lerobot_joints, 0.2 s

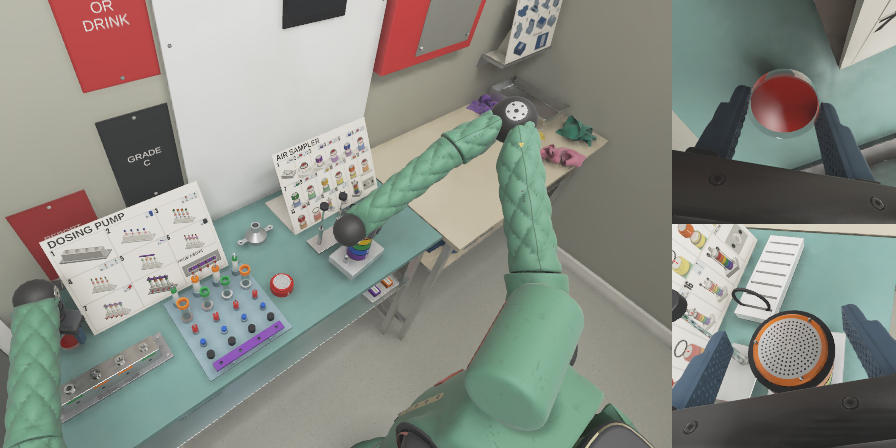R joints 128 33 -132 129 -104 105 151, 650 -254 210, 34 -75 -57, -91 -42 0, 88. L joints 79 59 -81 75 84 -88 -24, 880 586 44, 0 0 -100, -64 -77 0, 53. Torso joints 631. Base. Camera 130 460 1152, 44 -49 -75, -64 -76 12
{"right_j1.pos": 127.8, "right_j2.pos": 32.9, "right_j3.pos": -132.2, "right_j4.pos": 128.9, "right_j5.pos": -104.0, "right_j6.pos": 104.5, "right_j7.pos": 150.5, "right_grip.pos": 80, "left_j1.pos": 79.4, "left_j2.pos": 58.7, "left_j3.pos": -80.8, "left_j4.pos": 75.3, "left_j5.pos": 84.3, "left_j6.pos": -87.9, "left_j7.pos": -23.9, "left_grip.pos": 48, "t1.pos": 630.8, "forward.pos": 0.0, "left.pos": 0.0, "turn_left.pos": 0.0}

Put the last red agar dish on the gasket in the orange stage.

{"right_j1.pos": 130.5, "right_j2.pos": 35.6, "right_j3.pos": -130.1, "right_j4.pos": 127.9, "right_j5.pos": -99.3, "right_j6.pos": 102.8, "right_j7.pos": 147.0, "right_grip.pos": 85, "left_j1.pos": 81.3, "left_j2.pos": 60.8, "left_j3.pos": -80.1, "left_j4.pos": 80.0, "left_j5.pos": 85.1, "left_j6.pos": -90.9, "left_j7.pos": -21.3, "left_grip.pos": 44, "t1.pos": 629.5, "forward.pos": 0.0, "left.pos": 0.0, "turn_left.pos": 0.0}
